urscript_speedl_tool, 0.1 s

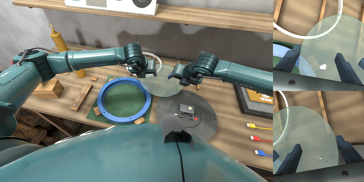R 199 437 399, -8 86 50, 94 24 -26, 72. L 54 437 435, 31 86 41, 94 -23 -23, 72. Base. Head 14 53. Camera 517, 0 80 60, 100 0 0

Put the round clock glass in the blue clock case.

speedl(in_tool([-0.114, -0.140, -0.023, 0.00, 0.00, 0.00]), a=5) # right
rq_move(94) # right
speedl(in_tool([-0.082, -0.144, -0.095, 0.00, 0.00, 0.00]), a=5) # left
rq_move(94) # left
set_base([0.000, 0.000, 0.00])
set_head([0.00, 0.00])
